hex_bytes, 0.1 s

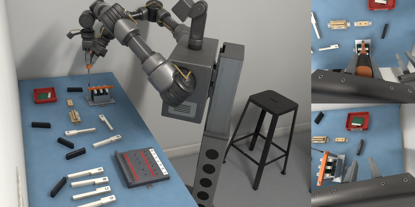R -309 747 1667, -46 81 -36, -60 1 80, 30. L -281 653 1495, 0 100 0, -11 0 99, 29. Base. Camera 892, 4 50 86, 100 -9 0

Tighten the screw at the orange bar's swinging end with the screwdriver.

800800800800800800BA97FB7FD802803807541FF8800800800
